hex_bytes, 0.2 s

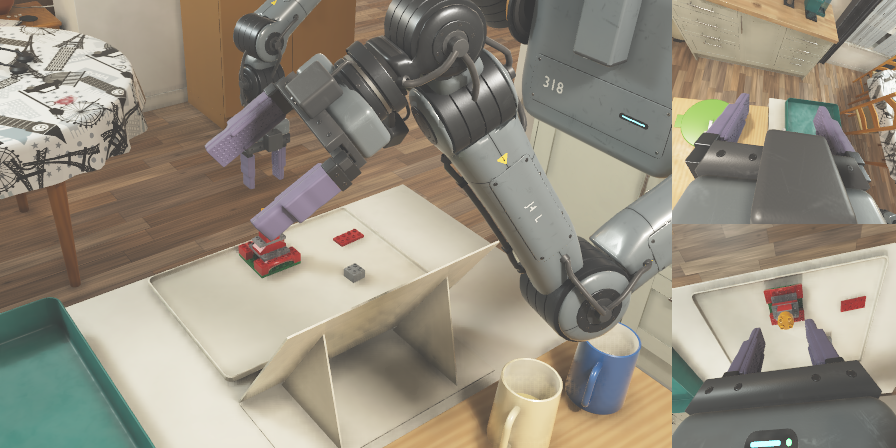R -119 782 1321, 0 100 0, 80 1 60, 58. L -66 346 570, -76 58 -30, -47 -17 86, 94. Base. Camera 984, 2 56 83, 100 -3 0

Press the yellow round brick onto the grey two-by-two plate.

8247F97D6800800800633800800800800800800000800800800
